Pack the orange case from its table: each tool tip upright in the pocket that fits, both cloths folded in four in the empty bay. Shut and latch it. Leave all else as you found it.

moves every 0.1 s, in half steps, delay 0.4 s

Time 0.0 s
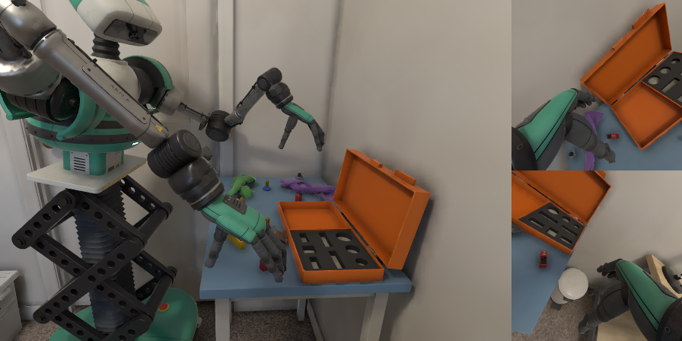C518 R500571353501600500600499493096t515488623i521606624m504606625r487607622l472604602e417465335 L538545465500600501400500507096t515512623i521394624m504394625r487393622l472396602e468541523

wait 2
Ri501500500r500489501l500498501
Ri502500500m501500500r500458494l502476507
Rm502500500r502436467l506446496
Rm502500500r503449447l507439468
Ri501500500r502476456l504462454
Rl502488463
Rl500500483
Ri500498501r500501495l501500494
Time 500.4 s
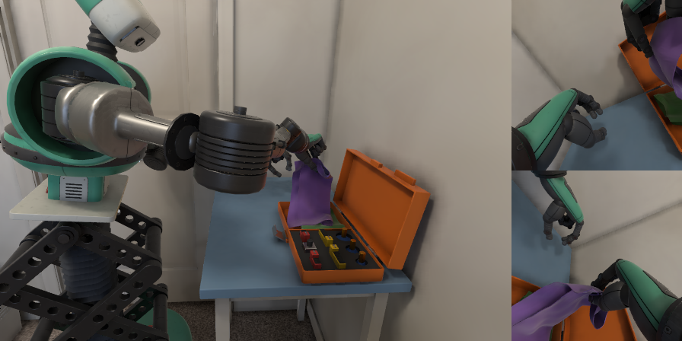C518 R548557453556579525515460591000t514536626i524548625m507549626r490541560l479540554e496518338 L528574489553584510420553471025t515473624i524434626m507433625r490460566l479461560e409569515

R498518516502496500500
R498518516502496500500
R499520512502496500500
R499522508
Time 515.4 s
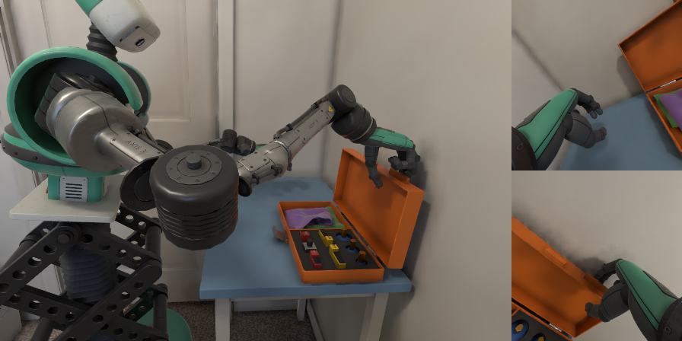C518 R577545395529595505594470516044t515518624i523576626m506577625r490540566l479539560e486529325 L528574489553584510420553471025t515473624i524434626m507433625r490460566l479461560e409569515

R484498496498498514500e504488498
R486498496499500512500m500498500
R490500497497500510500i501499500
R494502497
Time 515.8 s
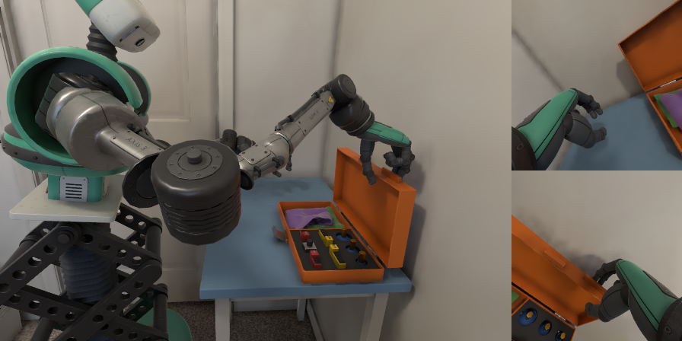C518 R573543395521598503596479517043t515518624i523575625m506576625r490540566l479539560e487527326 L528574489553584510420553471025t515473624i524434626m507433625r490460566l479461560e409569515

hold
R498502498500500502500i500500501m501500500
Ri500501501
hold
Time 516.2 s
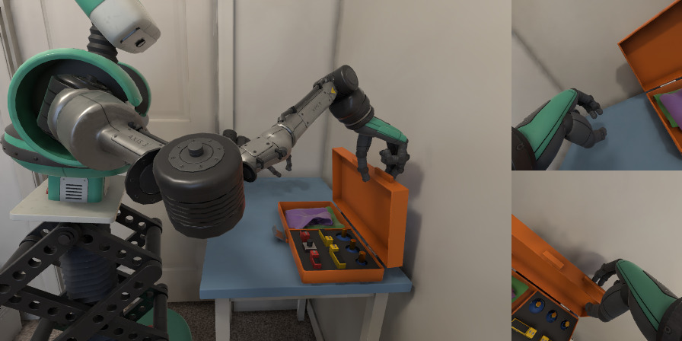C518 R570542394513599502597486519041t515518624i524574625m506575625r490540566l479539560e488525326 L528574489553584510420553471025t515473624i524434626m507433625r490460566l479461560e409570515

Rt500503500i500499500
R500504500500500500500t500505500
R498504500500500496500t500505500
R496504502501498492500t500505500
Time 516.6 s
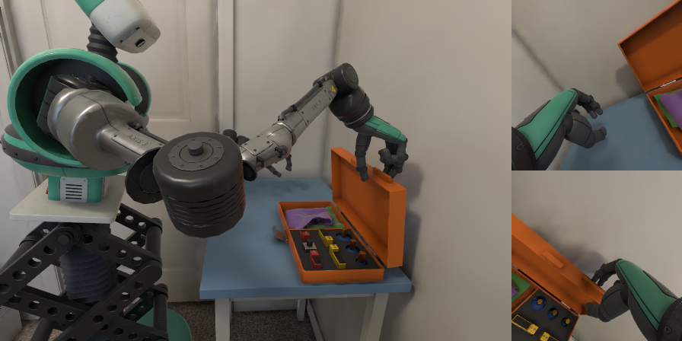C518 R569542394512599502597487519042t515518624i524574626m507575625r490540566l479539560e488525326 L528574489553584510420553471025t515473624i524434626m507433625r490460566l479461560e409570515

R494504501503498490500t500505500
R492504503503496490500t500502499i500497499m499498499l500500499
R490502503503496488500t500505498i499495499m499496499r500500498l500501498
R489502505504496486500t501507498i499495499m499495499r500500497l501500497
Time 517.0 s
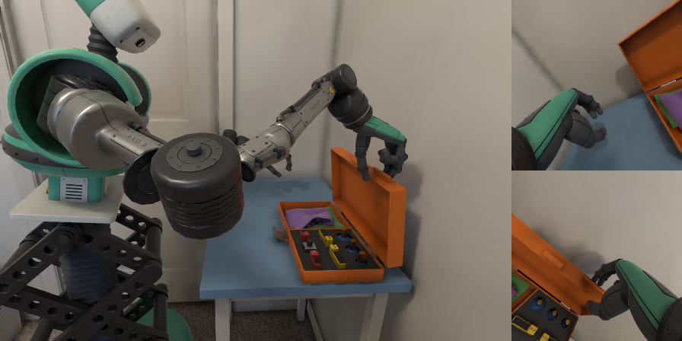C518 R569542394514599503597485519037t515523625i524574626m507575625r490540566l479539560e487525325 L528574489553584510420553471025t515473624i524434626m507433625r490460566l479461560e409570515

R488502503504496486500r500500497l501501497
R486502500502496486500i500498500r500500497
R484502500504496486500t500501500r500500497l501500498
R480504500503494488500r500500497l500500498
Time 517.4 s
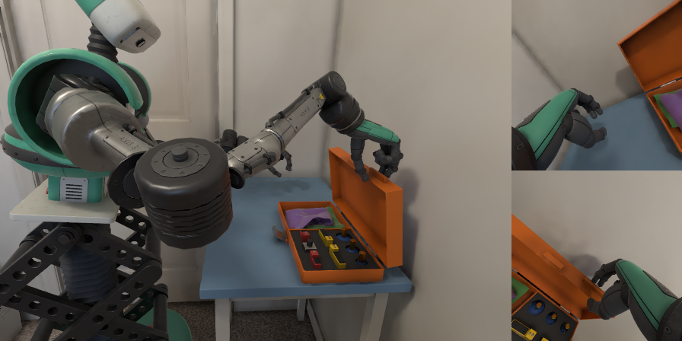C518 R567542395523597505595477521029t515528623i523571625m506572624r490540565l478539558e484526322 L528574489553584510420553471025t515473624i524434626m507433625r490460566l479461560e409570515

R476506499503494488500t500502500i500497500m500498500r500500497l500500498
R476506497503496488500t500503500i500496500m500497500r500501497l500500498
R478506497503496490500t500504500l500501498
R484504498503496494500t500504499i500496499m500497500r500501498l500501498
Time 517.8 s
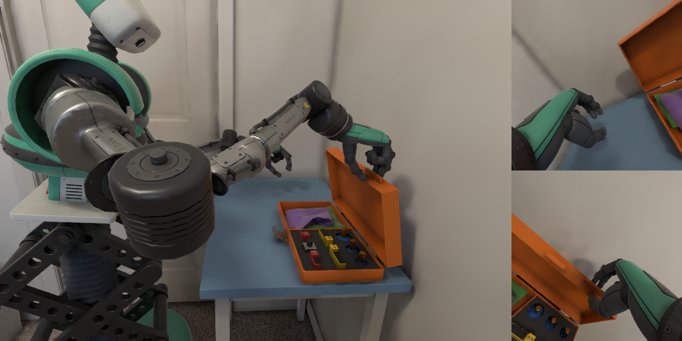C518 R564543395532594508591467523022t516532623i523569625m506569624r490540561l479540555e480526317 L528574489553584510420553471025t515473624i524434626m507433625r490460566l479461560e409570515

R490504501500496496500
R496502502500498498500t500502500r499501499l500501499
Rt499500500i500498500m501501501r499502500
Rt499499500i500499500r500501501l500500501
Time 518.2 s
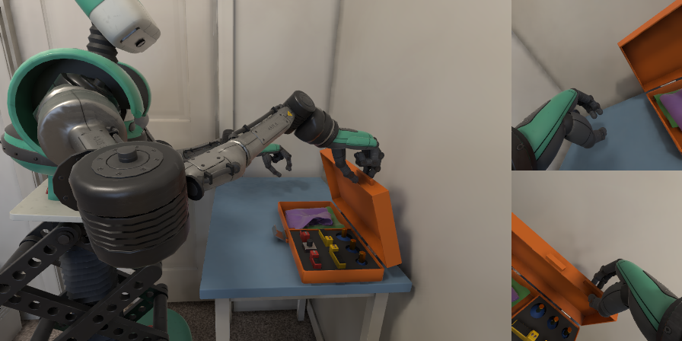C518 R560544395540591511587459526017t516534623i523566625m506567624r490541558l479540553e474524312 L528574489553584510420553471025t515473624i524434626m507433625r490460566l479461560e409570515

Rt499499500r500500502l501499502
R500502500t500498501r500499503l501499503
R496504500500500498500t500498501m500502501r500499504l501499503
R490506499502498496500l500499503
R484510496503496492500r500499503
R478512497503494488500t500498500l500500502
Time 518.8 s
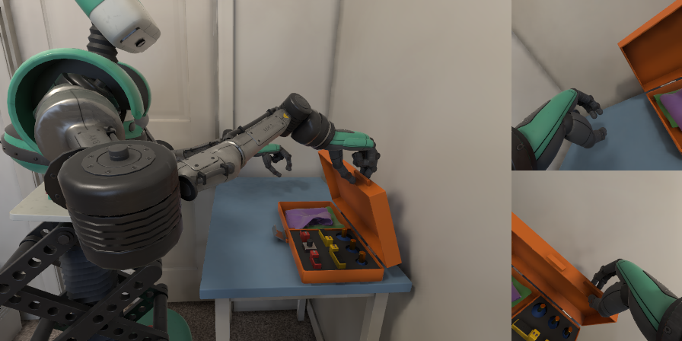C518 R559544395541591512587458526017t515533623i523565625m506565624r490542558l478541553e473524310 L528574489553584510420553471025t515473624i524434626m507433625r490460566l479461560e409570515

R472516497506494487500i500500501r500500502
R470518496506492487500
R470518496506492487500r500500501
R472520497506492487500t500496501i500501500r500500502l500500502
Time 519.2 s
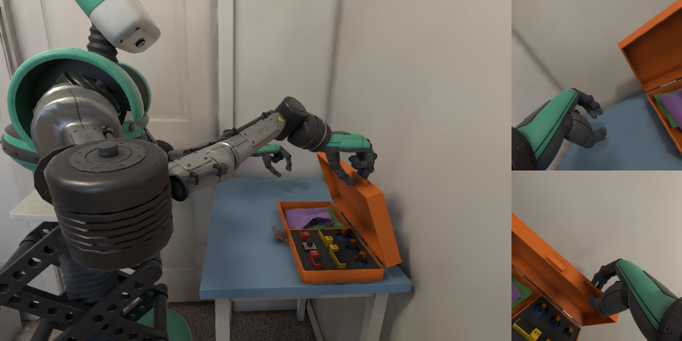C518 R557544395544589514585454527018t515532624i523565625m506565624r490541562l479540556e470523308 L528574489553584510420553471025t515473624i524434626m507433625r490460566l479461560e409570515

R472522497508492487500i500501499m500502502
R472524499508490487500m500503502r500500502
R474524499506490487500t500499500l500499501
R476526497506492487500m500504502
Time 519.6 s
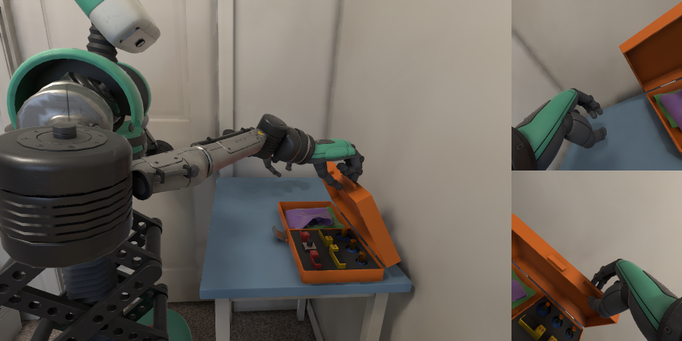C518 R551547394552583519578444529020t515530624i524566626m506565624r490541564l479540557e463518303 L528574489553584510420553471025t515473624i524434626m507433625r490460566l479461560e409570515

R478526497507492489500m500504503
R480524498507492491500i500499500
R484520500505492493500m501504503
R490516501502494496500m501505503
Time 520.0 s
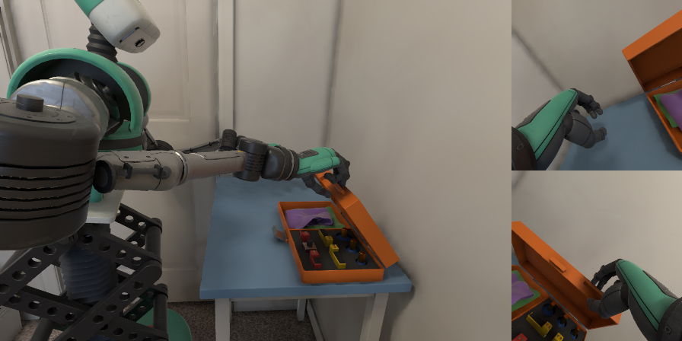C518 R545550394560576527569434531024t515527625i524567625m506565624r490541566l478540559e458513300 L528574489553584510420553471025t515473624i524434626m507433625r490460566l479461560e409570515

hold
Rm500505502
R504506500i500498500m500506502
hold
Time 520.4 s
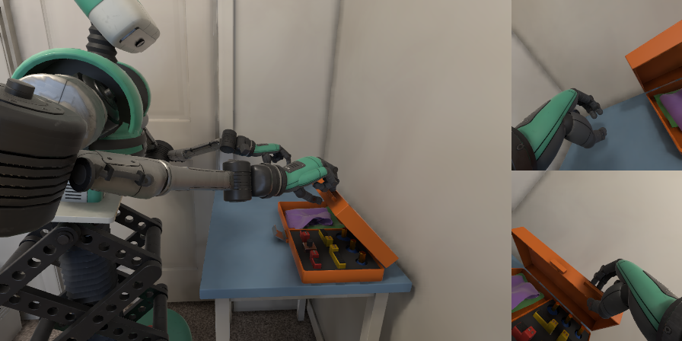C518 R541554393565569533561427532024t515527624i524567625m506565625r490541566l478539560e456510299 L528574489553584510420553471025t515473624i524434626m507433625r490460566l479461560e409570515

R504506500
R500508500500500500500i500498500
R496512500
R490518499
R484522498500500500500
R480526496
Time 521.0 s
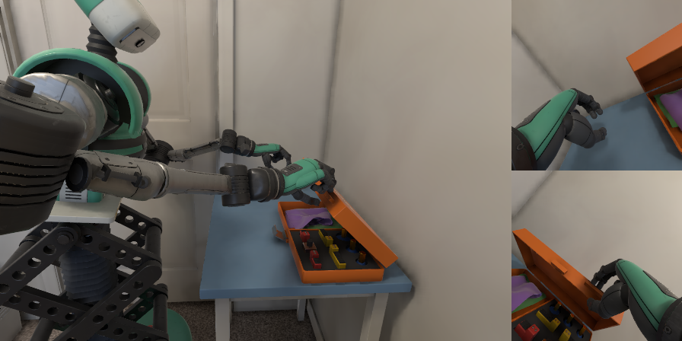C518 R540554393565568534560427532025t515527624i524567626m506566625r490541566l478539560e455509299 L528574489553584510420553471025t515473624i524434626m507433625r490460566l479461560e409570515

R478528495500500500500
R478528495m500505502
R478528495i500498499
R480528498
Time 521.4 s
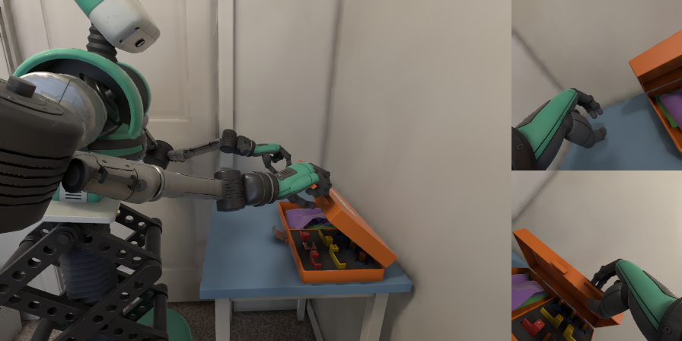C518 R537557393565567534559426532025t515527624i524567626m506567625r490541566l478539560e455509299 L528574489553584510420553471025t515473624i524434626m507433625r490460566l479461560e409570515

R482530498
R484530498502500500500
R484530498i500501500m500503501
R486530498
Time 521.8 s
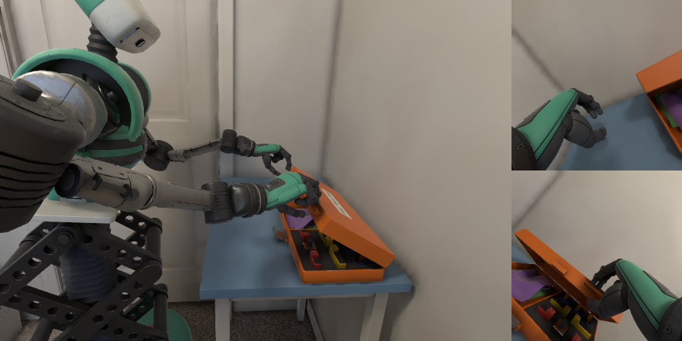C518 R531562392566567535559426532025t515527624i524566626m507568626r490541566l478539560e454509299 L528574489553584510420553471025t515473624i524434626m507433625r490460566l479461560e409570515

R486528498m499502501
R488526499
R490526499
R492526499
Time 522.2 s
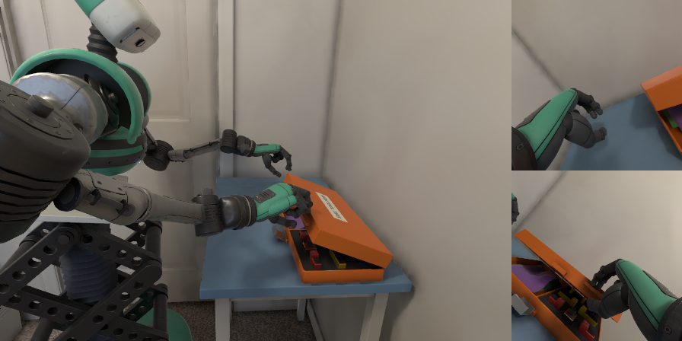C518 R527568392566567535559425531025t515527624i524565625m507568626r490541566l478539560e455511299 L528574489553584510420553471025t515473624i524434626m507433625r490460566l479461560e409570515

R492526499m500502500
R490524499m501498499
R492520499
R494518499m500498499
